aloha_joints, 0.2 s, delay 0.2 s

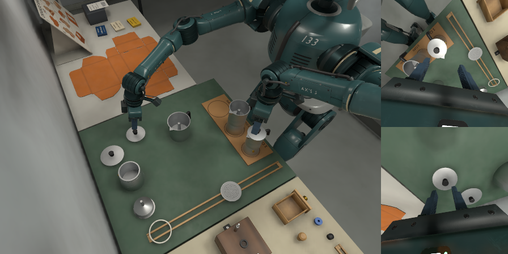R joints 79 17 -84 46 -106 76 -133, 653 -181 862, 17 -4 -98, 28 96 1, 35. L joints 131 37 -121 131 113 -68 27, 314 129 1004, 0 0 -100, 81 59 0, 70. Torso joints 383. Base. Camera 750 447 1674, -28 -50 -82, -87 49 0
[2.285, 0.651, -2.107, 2.295, 1.974, -1.180, 0.469, 0.63, 1.373, 0.299, -1.471, 0.806, -1.856, 1.335, -2.330, 0.32, 0.383, 0.000, 0.000, 0.000]

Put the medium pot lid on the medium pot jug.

[2.367, 0.762, -2.195, 2.296, 1.994, -1.213, 1.118, 0.63, 1.356, 0.271, -1.485, 0.764, -1.874, 1.301, -2.345, 0.32, 0.383, 0.000, 0.000, 0.000]
